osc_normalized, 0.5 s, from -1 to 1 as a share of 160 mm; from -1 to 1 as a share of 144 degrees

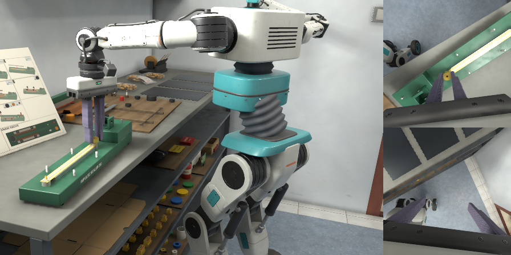R 360 -400 198, 0 0 -100, -13 -99 0, 128. L 84 623 68, -1 0 -100, -15 99 0, 22. Base. Camera -812 1140 428, 68 -67 -30, -69 -72 5

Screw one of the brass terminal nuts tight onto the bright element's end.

[0.000, 0.000, 0.000, 0.000, 0.000, 0.000, -1.00, -0.002, 0.000, 0.000, -0.002, 0.001, -0.414, 1.00, 0.000, 0.000, 0.000]
